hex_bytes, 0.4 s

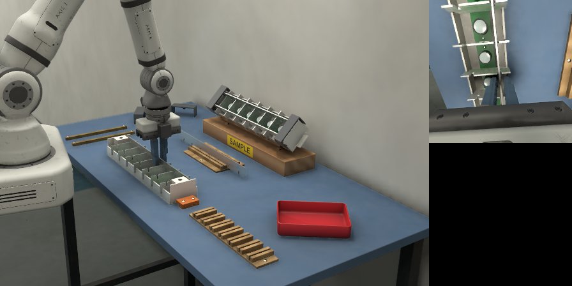R -147 622 1494, 0 100 1, 84 -1 54, 12. Base. Camera 670, 0 36 93, 100 0 0

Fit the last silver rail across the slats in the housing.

7E789669E800800800E2E800800800
